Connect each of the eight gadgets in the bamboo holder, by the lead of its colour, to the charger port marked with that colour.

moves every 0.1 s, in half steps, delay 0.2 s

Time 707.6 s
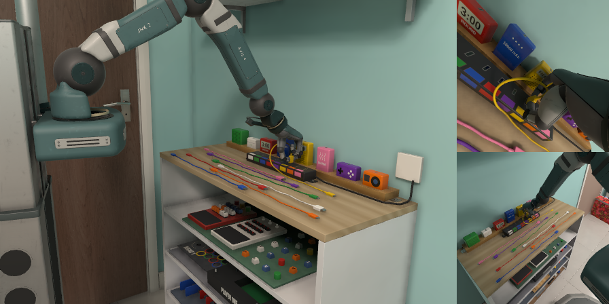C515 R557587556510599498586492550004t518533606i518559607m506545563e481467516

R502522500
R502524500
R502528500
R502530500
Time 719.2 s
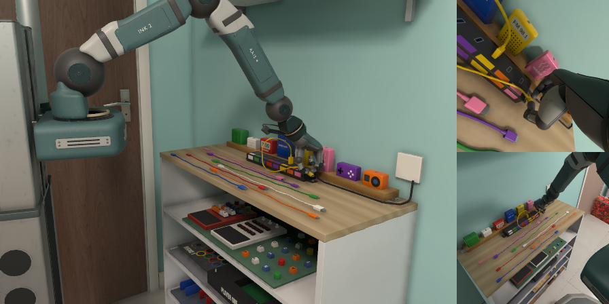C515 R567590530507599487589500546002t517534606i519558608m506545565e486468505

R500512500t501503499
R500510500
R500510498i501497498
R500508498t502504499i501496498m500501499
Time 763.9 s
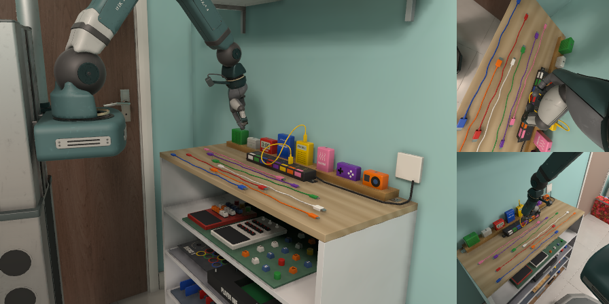C515 R517559556535583457493548587010t517529606i518565608m507543574e453441514

R484502521486468508500
R484502519486468509500
R484502519486466509500
R484504521486466509500
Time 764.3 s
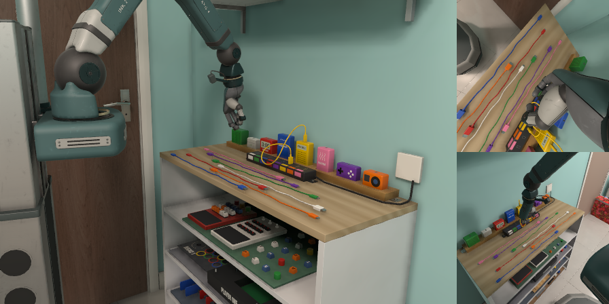C515 R514559560541581457469556577010t517529606i518565608m507543574e454443518

R484504519488466510500
R484502519488466510500
R484502519488466510500
R484504521488466510500
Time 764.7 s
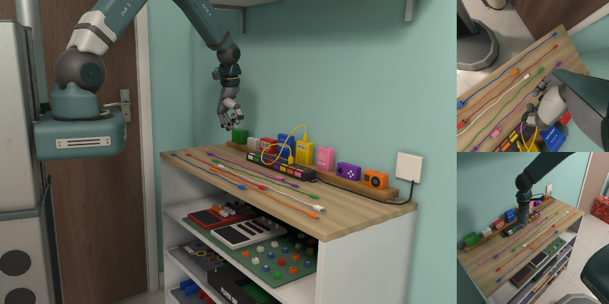C515 R511560565546580461447560560010t517529606i518565608m507543574e455446522

R484504521487468512500
R484504521489468512500
R484504519489466512500
R484504519489466512500
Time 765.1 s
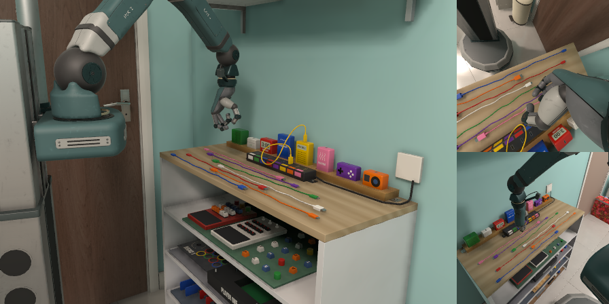C515 R507561570548580465430559539010t517529606i518565608m507543574e456449527

R486506522491466513500
R486506522491468513500
R486504522491468515500
R486504522491466515500
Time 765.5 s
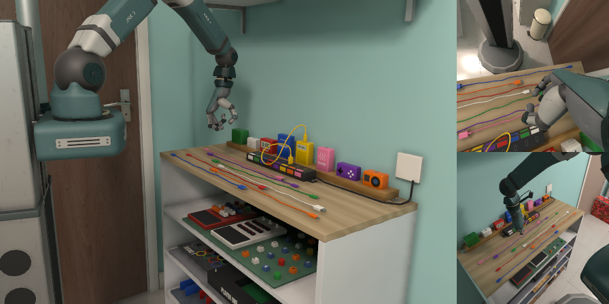C515 R504562574549583472417554516010t517529606i518565608m507543574e456453532

R486506522491466517500
R486506522491468517500
R484506521493468517500
R484506521493468517500
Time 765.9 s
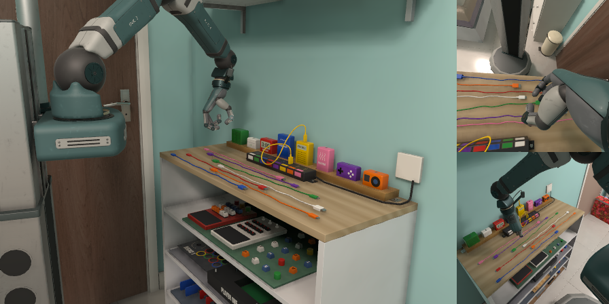C515 R501563579545587478411544490010t517529606i518565608m507543574e457459537

R485504524493468517500
R485506524492468519500
R486508522492470519500
R486508522494470519500
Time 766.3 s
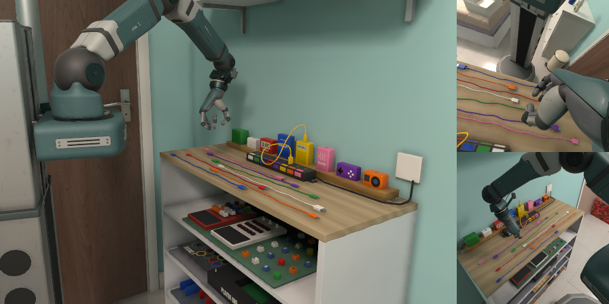C515 R497564584537591483411530466010t517529606i518565608m507543574e457465543

R483508523494470521500
R483512523494470521500
R485520524494470521500
R485526524493472523500
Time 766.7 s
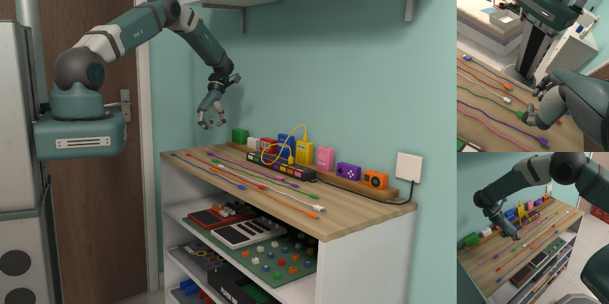C515 R493567590527595486417515446010t517529606i518565608m507543574e458473549

R488544520494476519500
R491564515497482516500
R494576509498490508500
R497574504
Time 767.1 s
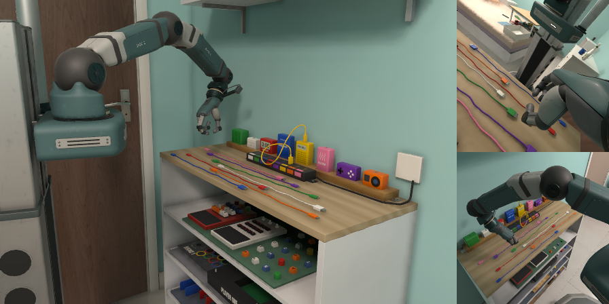C515 R490576594515598486427501431010t517529606i518565608m507543574e459487555

R500546500
R500516498502500500500
hold
hold
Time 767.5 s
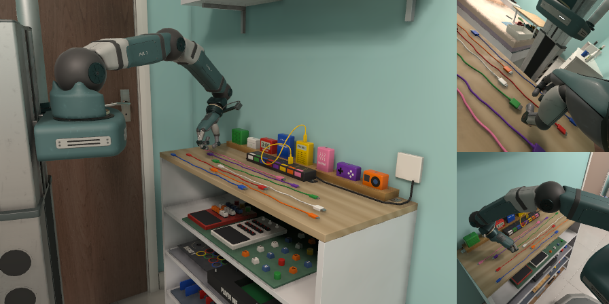C515 R490586594514598486428500430010t517529606i518565608m507543574e460495557

R500498500500500500500
hold
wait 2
R512518490502500502500
R522536480505498505500
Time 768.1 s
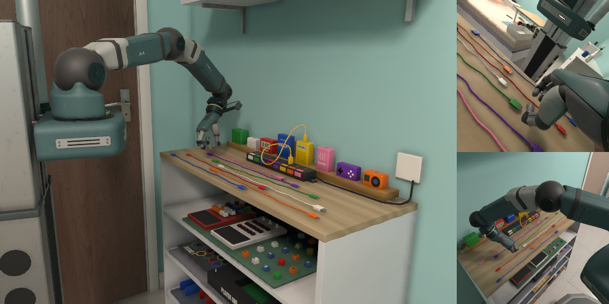C515 R490586594514598486428500430010t517529606i518565608m507543574e460494556

R523540478505498505500
R518534483506498503500
R508526489
R503518496
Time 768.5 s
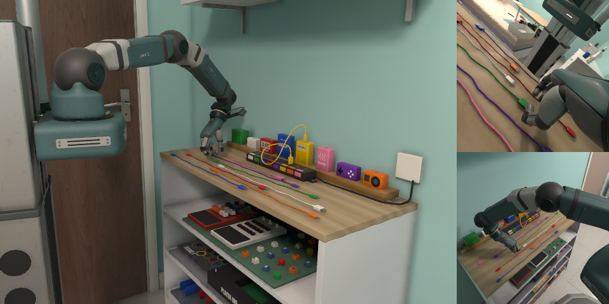C515 R493593591511599489429500430010t517529606i518565608m507543574e463497555

R500512500500500500500
R500510500
R500508500
hold
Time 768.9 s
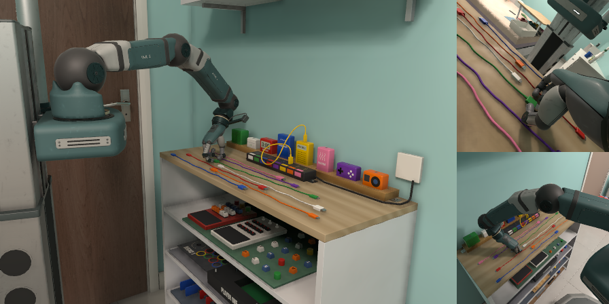C515 R494597590510599490429500429010t517529606i518565608m507543574e464500555

hold
Rt500505500i500495500
hold
hold
Rt500501500i500500501
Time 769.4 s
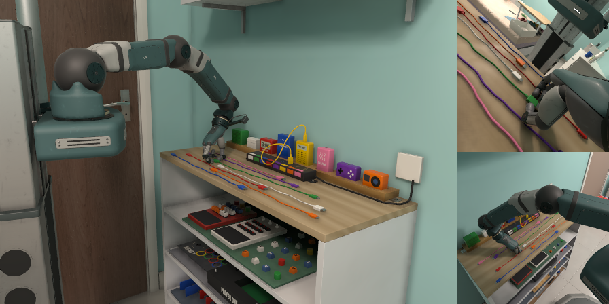C515 R494597590510599490429500429007t517531606i518563608m507543574e464500555

Rt500500499i500498499m500500499
Rt501503498i501495498m500500497
Rt501505497i501493497
Ri501494497m500500497
